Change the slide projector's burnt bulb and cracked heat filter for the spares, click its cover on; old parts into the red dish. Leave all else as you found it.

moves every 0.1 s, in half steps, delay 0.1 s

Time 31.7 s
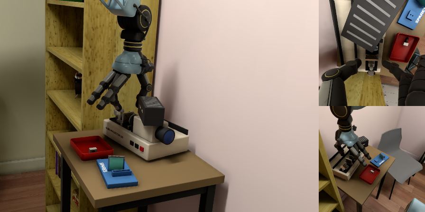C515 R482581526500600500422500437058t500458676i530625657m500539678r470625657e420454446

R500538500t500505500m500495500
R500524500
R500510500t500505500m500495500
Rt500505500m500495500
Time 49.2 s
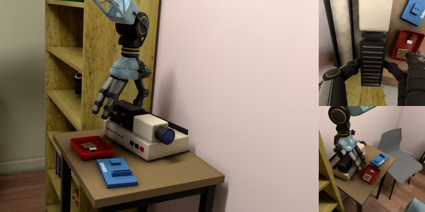C515 R480586528499600499423499437051t500462675i530600675m500536678r470599675e425460444

R500508502
hold
hold
R500508500e505510493
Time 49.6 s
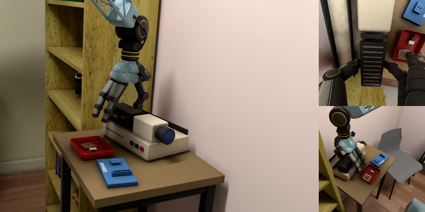C515 R480588528500600499423499437051t500462675i530600675m500537678r470599675e426461444

R500514500e509514493
R500520498e510512497
R500526498e512512501
R500532498e514514501
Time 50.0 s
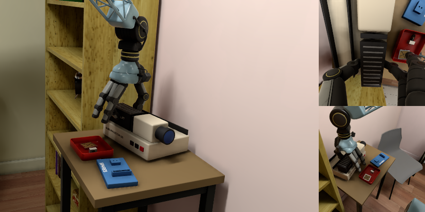C515 R480589528500600500423500437051t500463675i530600675m500537677r470599675e427462443

R500534498
R500526500
hold
hold
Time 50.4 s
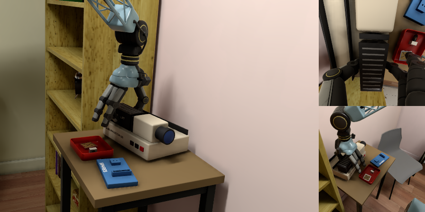C515 R480592528500600499423499437051t500463675i530600675m500537677r470599675e429464444

R500510498
R500504498
R500498500
R500494500
R500494500
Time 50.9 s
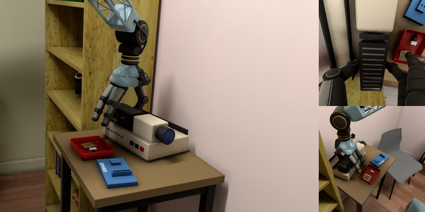C515 R480592528499600499423499437051t500462675i530600675m500537678r470599675e428463444

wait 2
R500498500t500514497m500479495
R500500500t500500499m500499500
Rt500499500m500501500
R500502500
Rt500499500
Rm500500499
Rt500495500i500502499m500504500r500502499
Rt500494500i500513492m500505500r500513492
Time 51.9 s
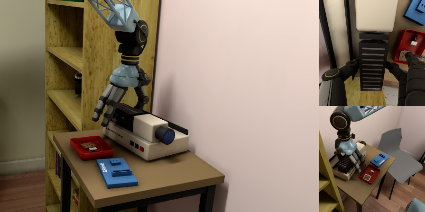C515 R480592528499600499423499437057t500460675i530600675m500540678r470599675e428463444

Ri500518488r500515491
R498492500i500518488m500502500r500515490
R498478500i500512491r500511491
R500454500i500508493r500509492
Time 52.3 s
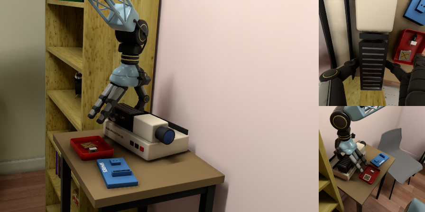C515 R480591528499600499423499437066t500454675i530619662m500544678r470615665e428463444

R500430500r500510491
R500412500i500504497e459468492
R500408500i500505496r500509492
R500424500i500503497r500505496
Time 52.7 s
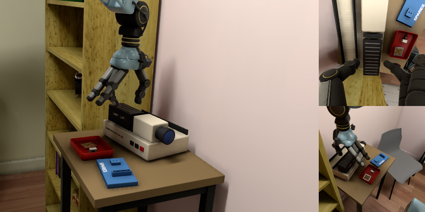C515 R480575528500600499423499437066t500454675i530623659m500544678r470621661e421457443

R500448502r500505496
R500474500i500501499r500501499
R502490500
Ri500504496
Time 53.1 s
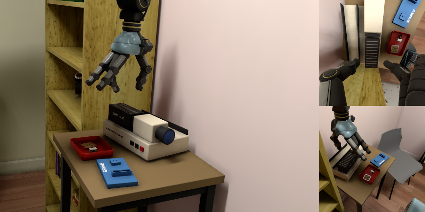C515 R480566528500600499423499437066t500454675i530622659m500544678r470624658e416452443

Ri500503497r500502498
Rr500502498
hold
hold
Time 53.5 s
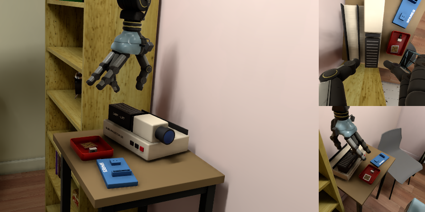C515 R480565528500600499423499437066t500454675i530622659m500544678r470623659e416452443

Rr500503497
hold
hold
hold
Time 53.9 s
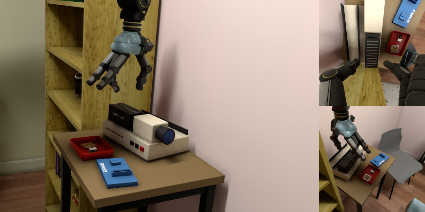C515 R480565528500600499423499437066t500454675i530622659m500544678r470623659e416452443

done
